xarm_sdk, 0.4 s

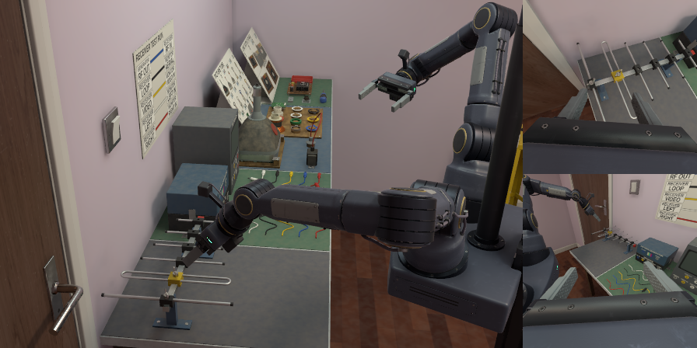R 384 -280 358, 24 93 -28, 97 -23 7, 110. L 481 489 223, 64 1 -77, 2 -100 0, 74. Base. Camera -203 1353 958, 47 -76 -45, -85 -52 1
right.set_servo_cartesian([384.4, -279.9, 358.2, 165.9, -73.0, 90.2])
right.set_gripper_position(850)
left.set_servo_cartesian([481.3, 489.3, 222.7, 179.7, -39.8, 1.2])
left.set_gripper_position(570)
base.move(0.0, 0.0, 0.0)

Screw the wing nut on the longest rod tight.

finish()
